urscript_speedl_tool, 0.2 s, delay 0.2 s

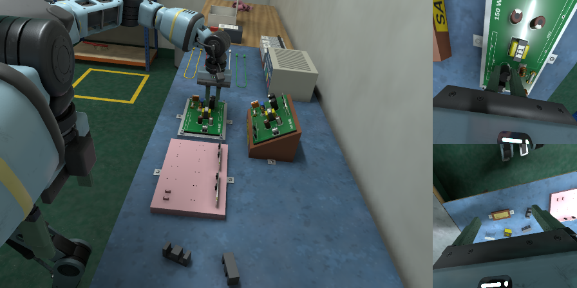R -168 324 274, 0 100 0, 5 0 100, 110. L 33 513 956, 0 100 0, -100 0 6, 21. Base. Camera 545, 6 59 81, 100 -9 0

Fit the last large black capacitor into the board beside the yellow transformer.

speedl(in_tool([0.000, 0.000, 0.000, 0.00, 0.00, 0.00]), a=5) # right
rq_move(0) # right
speedl(in_tool([-0.003, 0.000, 0.013, 0.00, 0.00, 0.00]), a=5) # left
rq_move(218) # left
set_base([0.000, 0.000, 0.00])
